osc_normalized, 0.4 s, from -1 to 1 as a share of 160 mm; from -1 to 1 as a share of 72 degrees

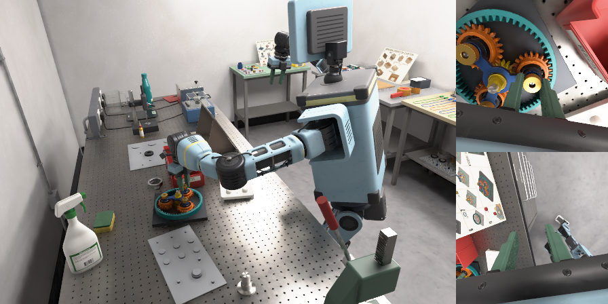R 367 -250 366, 19 -1 -98, -69 -72 -12, 41. L 540 378 77, 1 0 -100, -20 -98 0, 26. Base. Camera -192 1319 833, 43 -78 -46, -89 -46 -5

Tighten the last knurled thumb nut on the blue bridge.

[0.000, 0.000, 0.000, 0.000, 0.000, 0.000, 0.25, -0.009, -0.005, -0.001, -0.007, 0.006, 0.007, 0.72, 0.000, 0.000, 0.000]
